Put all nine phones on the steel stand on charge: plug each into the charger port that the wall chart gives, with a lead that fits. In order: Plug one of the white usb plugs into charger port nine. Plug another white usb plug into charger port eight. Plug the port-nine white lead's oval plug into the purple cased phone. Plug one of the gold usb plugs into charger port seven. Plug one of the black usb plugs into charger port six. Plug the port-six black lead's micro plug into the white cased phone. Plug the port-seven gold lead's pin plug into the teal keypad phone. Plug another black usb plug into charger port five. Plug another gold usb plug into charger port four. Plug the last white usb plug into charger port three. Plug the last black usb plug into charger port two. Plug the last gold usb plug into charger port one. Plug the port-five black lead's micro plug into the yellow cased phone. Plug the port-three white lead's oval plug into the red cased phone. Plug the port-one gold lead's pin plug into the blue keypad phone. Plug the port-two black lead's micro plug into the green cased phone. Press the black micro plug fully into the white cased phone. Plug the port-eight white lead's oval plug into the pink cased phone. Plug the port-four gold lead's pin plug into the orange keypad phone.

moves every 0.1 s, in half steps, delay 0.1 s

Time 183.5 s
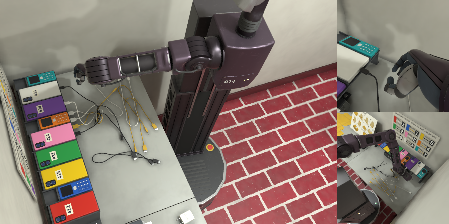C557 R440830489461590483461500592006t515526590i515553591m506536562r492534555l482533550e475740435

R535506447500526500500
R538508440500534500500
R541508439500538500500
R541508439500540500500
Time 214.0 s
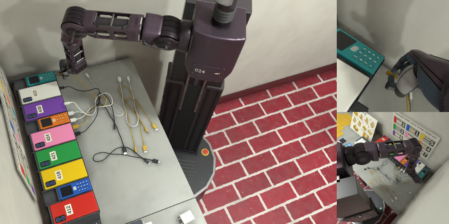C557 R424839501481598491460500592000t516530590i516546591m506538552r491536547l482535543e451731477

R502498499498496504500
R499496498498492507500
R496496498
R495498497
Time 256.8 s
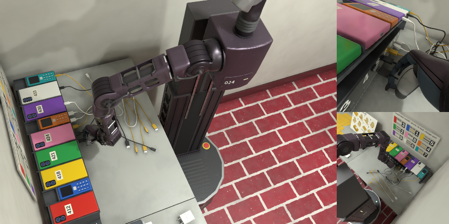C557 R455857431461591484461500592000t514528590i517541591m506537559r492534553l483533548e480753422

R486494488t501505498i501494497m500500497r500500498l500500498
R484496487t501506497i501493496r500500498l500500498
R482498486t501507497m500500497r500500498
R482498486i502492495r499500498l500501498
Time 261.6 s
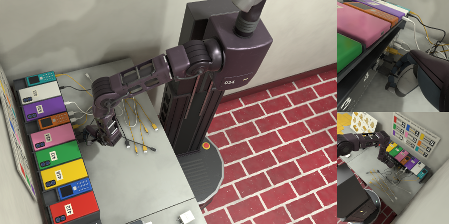C557 R455857431462591483460500592000t515530591i516547592m505537562r492534555l482533550e480753422

Rt500504500i501495499
Rt500499500i501497499
Rt501503498i501496498
Rt501506496i501494496m500500498r500500498l500500498
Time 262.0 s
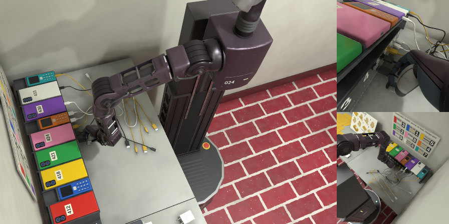C557 R455857431462591483460500592000t514531591i516544592m505537562r492534555l482533550e480753422

R501498498t501508496i501493496m500500497
R497498496t500504498i500496497r500500497
R494496494499500502500t500503499m500500497l500500498
R492494494t501504499i501496498r500500498
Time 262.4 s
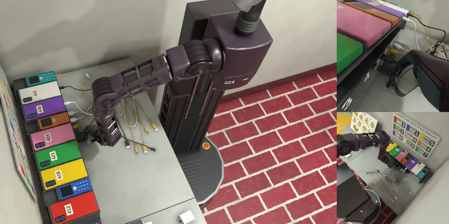C557 R455857431462591483461500592000t514533590i516542591m505537559r492534553l482533548e480753422

R490494493t501505498i501496498m500500497r500500498l500500498
R486496492i501495497r500500498l501501498
R484496492t501507497i501494496m500500498r500500498
R485496490t501507496i501493496m500500498r500500498l500501498
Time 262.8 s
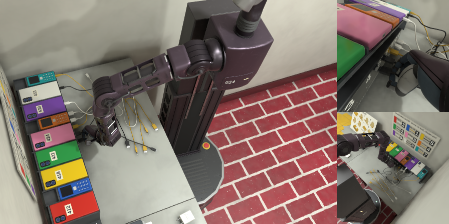C557 R454857430461590483461500592000t514533590i517542591m505537556r492534551l482534546e480753422

R489498492t502508496i501492495m500500498r500500498
Rr500501498l500500498
R493496496m500500499l500501499
Rl500501499
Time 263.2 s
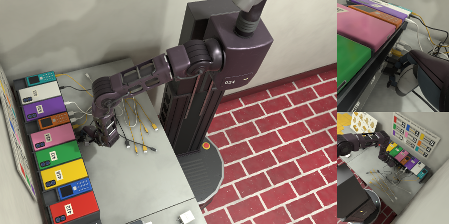C557 R453857429461590483461501592000t514534590i517541591m505538553r492534548l482534544e480753422

Rr499501499
hold
hold
hold
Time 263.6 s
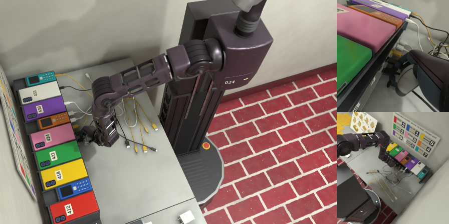C557 R452857429461590483460501592000t514534590i517541591m505538552r491535547l482536543e480753422

R499498497t502507496i501494495m500500502
R503498499t501501498i500501498m500500505r500500503l500500502
Rt501494500i499509500m500499509r501498505l501497504
Rt501492501i499511501m500499506r500499507l501498504
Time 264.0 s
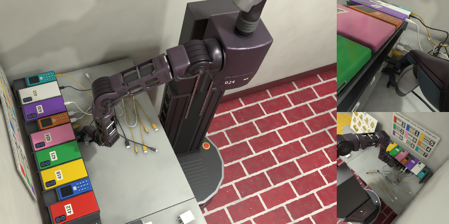C557 R453857429461590483460500592000t514533590i516543591m505538553r491535549l482535544e480753422

Ri498510501m500499506l500499503
R498498499t500495500i498507500m500501508r500500503l500500501
R502496501t500498500m500501509r500500502l500500501
R507494504i499503501m500501509l500500501
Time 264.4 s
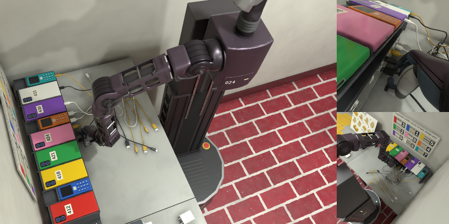C557 R453856430461590483460500592007t514526591i515554591m505536559r492534555l482533548e480752422

R516488508t500501500i500500501
R526480511i500498500l500500501
R541468517m500500503
R552458521i500498499m500500498
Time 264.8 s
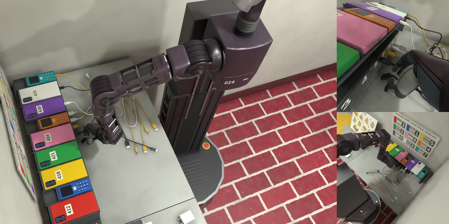C557 R457853432461590483460500592007t514526590i514555592m505537567r491534556l482533549e479750422

R544458519m500500497l501500501
R531466514
R517482507i500499500m500500498
Rm500500498
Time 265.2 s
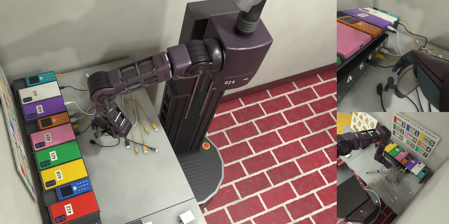C557 R465846435461590483460500592006t515526590i515553591m505537564r491534556l482533550e478744421

Rl500499500
hold
R502498501
hold
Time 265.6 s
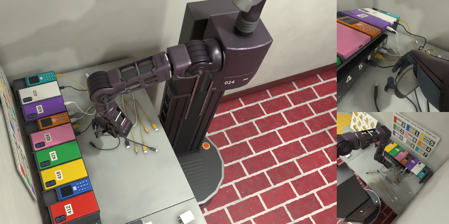C557 R465846435461590483460500592006t514526590i515553592m505537562r491534556l482533550e478744421

hold
R501502494500508500500t500498500i500502500
R499506488500518500500
R498510483500528500500
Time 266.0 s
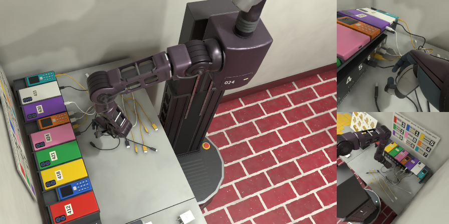C557 R465846435460590484464500593007t514526590i515554592m505537562r491534556l482532550e478743421

R496512482502534501500
R497514480500536500500
R496514482500536500500
R498518483500536500500
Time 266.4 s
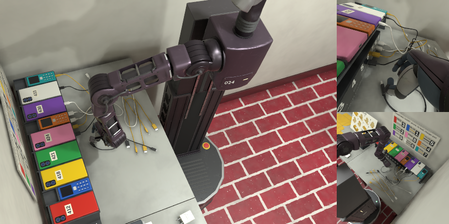C557 R463849431458590494487500599008t514525590i515555592m505537562r491534556l482532550e478745420

R499520486500536500500
R499524488500536500500
R499526488500536500500
R500526491500532500500
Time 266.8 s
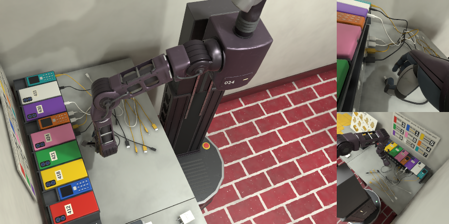C557 R463853429458591506513500599008t514525590i515555592m505537562r491534556l482532550e480750420

R500524496500524500500
R501524498500514500500
R501524498
R501520498
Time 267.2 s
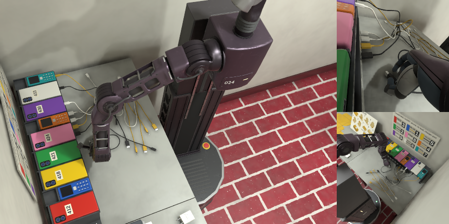C557 R462859428460591512528500596008t514525590i515555592m505537562r491534556l482532550e483758420

R503514499
R503508499
R503502499
hold
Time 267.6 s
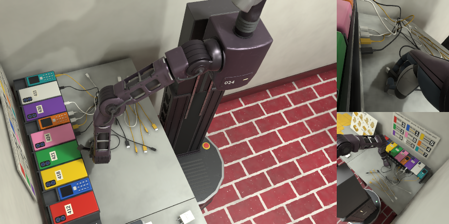C557 R462862428460591512528500596008t514525590i515555592m505537562r491534556l482532550e485762420

hold
hold
Rt500505500i500495500
hold
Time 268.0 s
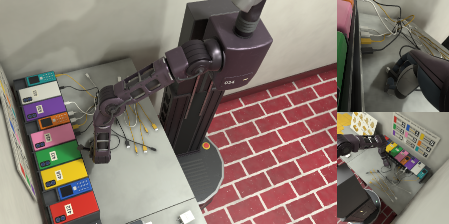C557 R462862428459591512528500596008t514525590i515555592m505537562r491534556l482532550e485762420

Ri500495500
Ri501495500
Rt500497500i500499500
Rt500500498i500497498r500500499
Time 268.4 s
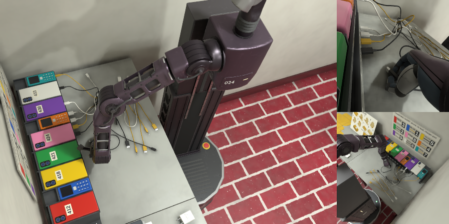C557 R462862428459591512528500596002t514528591i515549592m505537562r491534556l482532550e485762420

Rt501504497i501495497m500500497r500500497l500501498
Rt501509496i502491495l501500498
hold
R502498501496498500500i501493497m500500497r500500498l501500498
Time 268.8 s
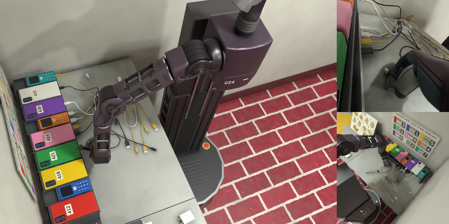C557 R462862428459591512528500596001t515528589i516546590m505537560r492534553l482533548e485762420

R502496501490496502500r500500498
R504494500485492503500t501508497r500500498l500500498
R504492500480490503500i501493497m500500498r500500498l500500498
R508490502475488500500m500500498r500500498
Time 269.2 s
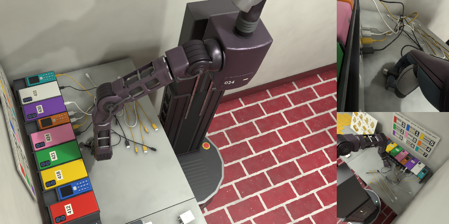C557 R462861428458591503524508597000t515529590i516546591m505537557r492534551l482533546e483758421

R510490503470484500500
R512490502470484502500t501509496i502492495m500500498r500501498l500501498
R515492501469484504500
R517494502470484502500m500500498r500501498
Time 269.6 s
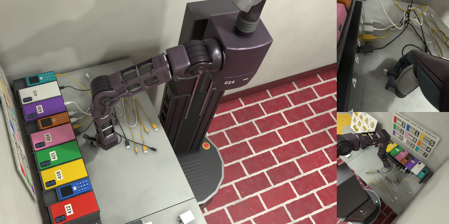C557 R464859427458588480514528595000t515530590i517546592m505537555r492534549l482534544e480750422

R517494502470484502500
R517494502468484501500
R517498502468484501500
R517500502467482503500
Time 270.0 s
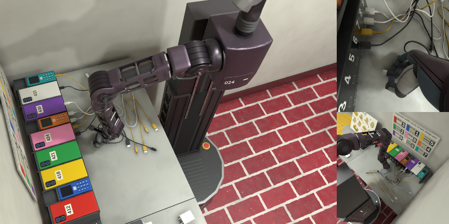C557 R467858427460581456503549587000t515530590i518546592m505537553r492535548l482534543e478747424

R515500501469482504500
R513500500471486503500
R512502499475488500500
R510506498482490500500
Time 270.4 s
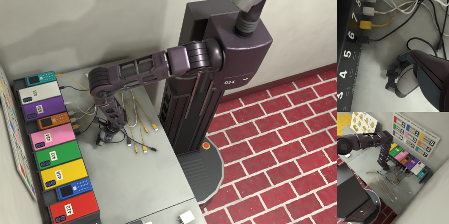C557 R470858427465569436493566575000t515530590i518546592m505537553r492535548l482534543e477748429

R508508498490494502500
R507506499495498502500
R505504498
hold
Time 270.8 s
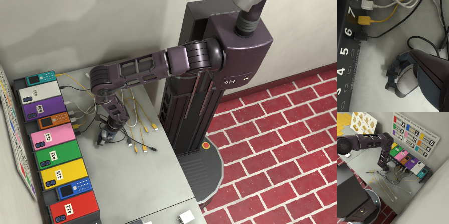C557 R471859427467564431490571570000t515530590i519545592m505537553r492535548l482534543e477751432

hold
R504502497t502508497m500501499r500501499l500501500
R504500497500500500500t501503499i499496498
Rt500499500i500501500m500499500r500499500l500499500
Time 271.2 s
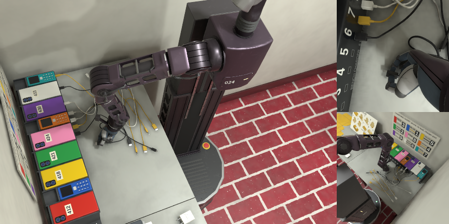C557 R471859427467564431490571570000t515530590i519545591m505538553r492535547l482534543e477751432

R504498497t500497500i501503500m500499501r500499501l500499500
Rt500496500i501505500
R503496499t500493500i501511500m500500503r500500503l500500502
R502496501504500500500i497512500m500500505
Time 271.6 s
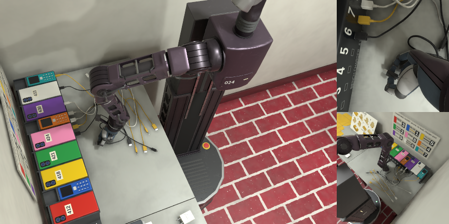C557 R471858426467564431490571570003t515526590i519547591m505537554r492534548l482534543e477750432

R502498505509500500500t500498500i495512501m500499506r500501504l501499505
R504498509515500501500i495510501m500500505r500500504
R508496511521500502500i494509502m500500504r500499504l500500502
R511492513527500505500i495509502l500500501
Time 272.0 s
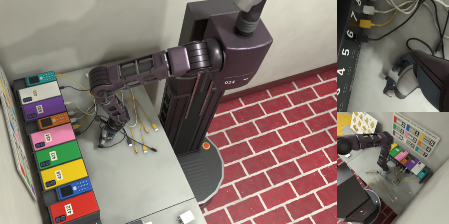C557 R471857428466569436489565575010t515523590i515555590m505536560r492534553l482533548e477749430

R515486510531500505500i496506502m500500502r500500502l500500502
R519480510536500505500i498499500l500500501
R524478506537500506500i501495500l500500502
R526478502537502506500i501494499
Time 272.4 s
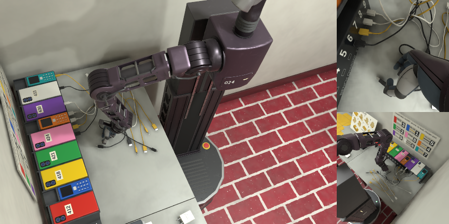C557 R474855431464581453487546588013t515523590i514561592m505537562r492534555l482533549e477747426

R525478500537502506500
R525480495536500505500
R523484492536500505500i500499500
R520488488534500504500
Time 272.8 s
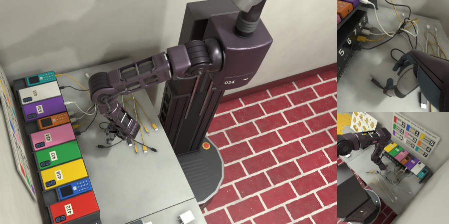C557 R479851431460588475486521597011t515523590i514557591m505536562r492534555l482533550e478747423

R514492487528502503500
R508496489520500504500
R506498492514500503500
R503498495508500502500
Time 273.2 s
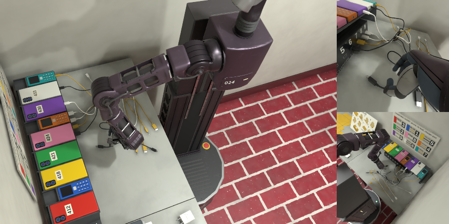C557 R481850430458590492485502599011t515523590i514556592m505536562r492534555l482533550e480750421

R502498496
hold
hold
R490502497501506494500t500504500i501495500
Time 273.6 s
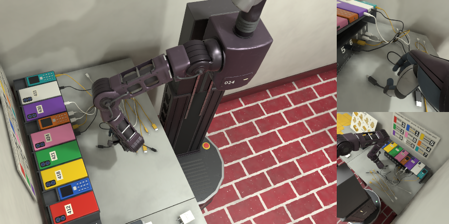C557 R481849429458590494486500599011t515523590i514556592m505536562r492534555l482533550e480752420

R476506494502512488500
R464510490500518482500i501495500
R465514488500522479500t500502500i500495500
R473518490500520479500t500502500i500496500
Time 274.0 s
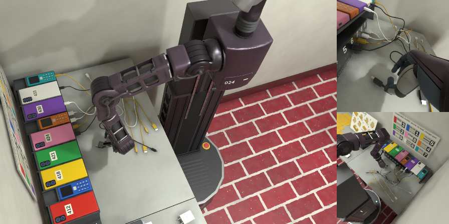C557 R476851428466594498495500600005t515527590i515551592m505536562r492534555l482533550e480749420

R481520492500518482500t500497500i500499500
R490522497499512488500t500501499i501497499m500500499l500500499
R496522498499506493500t500503500i500499500m500501500l501500500
R502518501t500503500m500500501
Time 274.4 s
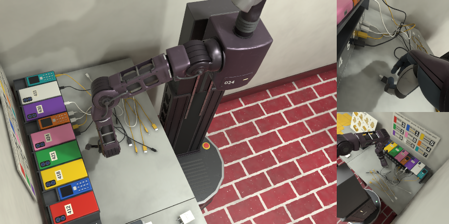C557 R472856427477597501506500600003t515527590i516548591m505537562r492534555l482533550e480750421

R501512498500500500500t500504500m500500501
R503506499t500501499i500497499m500499500
Rt500502500i500499500
Rt500501500i501497499m500500499l500500499
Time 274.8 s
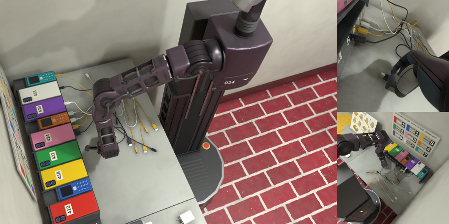C557 R472858427478597501507500600000t515531589i516547591m505536562r492534555l483533550e481753421

Rt500505498i501495497m500500498r500500498l500500498
Rt500501501i500501500m500501500r499500500l499500500
R502502501l500500501
R502504501r500500501
R502504496t499498502m500500501
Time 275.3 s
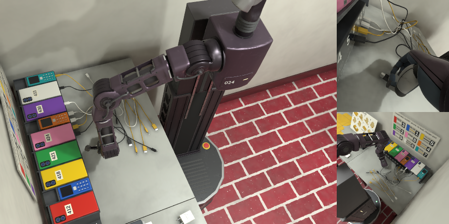C557 R472858427478597501507500600000t515533589i516546591m505537562r491534555l482533550e481753421

R502502492
R499502488t499497503
R500502487t499496503
R503504486t499495503
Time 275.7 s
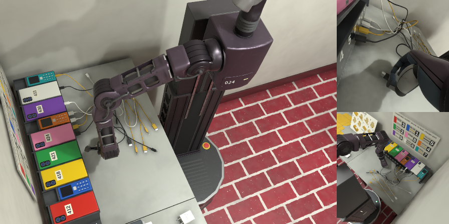C557 R472858426478597501507500600000t515534589i516547591m505537562r492534555l482533550e481754421

R503506486t499494504
R502510488
R502514492t499494504
R504514497t499495504
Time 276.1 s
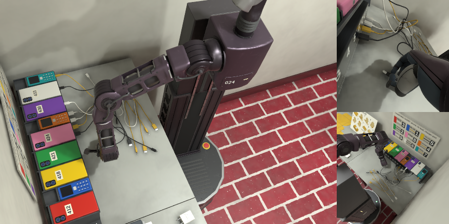C557 R472859423477597501507501600000t515532589i516547591m505537563r492534555l482533550e482754420

R501506498t500501500
Rt500503499
Rt500504498i499502502
Rt501503498
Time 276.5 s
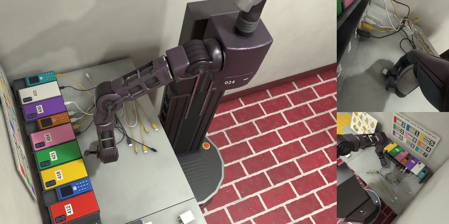C557 R472860423478597501507500600001t514528592i516546590m505537563r492534555l482533550e483756420

Rt501504498
Rt501504498i499502503
Rt501504498
hold
Rt501504497
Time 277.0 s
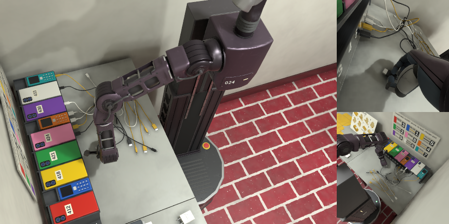C557 R472860423477597502507500600000t514530591i516547591m505537563r492534555l482533550e483756420

hold
Rt500498497i498509502
Rt500493499i498514502
Rt499491500i497515502
